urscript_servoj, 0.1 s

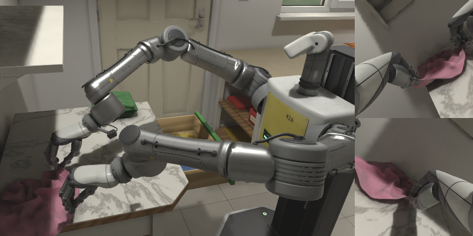R joints 114 37 -125 65 -97 24 -116, 854 -91 848, 33 4 -94, 94 12 33, 0, tips 18 46 131, 24 61 134, 7 63 135, -11 58 131. L joints 103 52 -97 82 -127 40 -107, 821 118 878, 43 -7 -90, -89 13 -44, 0, tips 18 -46 135, 24 -56 136, 6 -55 136, -11 -51 131. Torso joints 477. Base. Camera 787 743 1457, -31 -82 -49, -94 32 5
servoj([1.9914, 0.6507, -2.1736, 1.1342, -1.6883, 0.4222, -2.0189]) # right
rq_move(255) # right
set_thumb([0.018, 0.046, 0.131]) # right
set_index([0.024, 0.061, 0.134]) # right
set_middle([0.007, 0.063, 0.135]) # right
set_ring([-0.011, 0.058, 0.131]) # right
servoj([1.8053, 0.9044, -1.6864, 1.4332, -2.2222, 0.6904, -1.8741]) # left
rq_move(255) # left
set_thumb([0.018, -0.046, 0.135]) # left
set_index([0.024, -0.056, 0.136]) # left
set_middle([0.006, -0.055, 0.136]) # left
set_ring([-0.011, -0.051, 0.131]) # left
set_torso([0.477])
set_base([0.000, 0.000, 0.0000])

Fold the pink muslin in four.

servoj([2.0351, 0.6607, -2.1815, 1.1945, -1.7879, 0.4592, -1.8863]) # right
set_thumb([0.018, 0.057, 0.127]) # right
set_index([0.023, 0.053, 0.131]) # right
set_middle([0.006, 0.058, 0.133]) # right
servoj([1.8129, 0.9167, -1.6865, 1.4458, -2.2169, 0.7005, -1.8734]) # left
set_thumb([0.021, -0.068, 0.126]) # left
set_index([0.022, -0.042, 0.131]) # left
set_middle([0.006, -0.048, 0.132]) # left
set_ring([-0.011, -0.052, 0.131]) # left
set_base([0.000, 0.000, 0.0001])
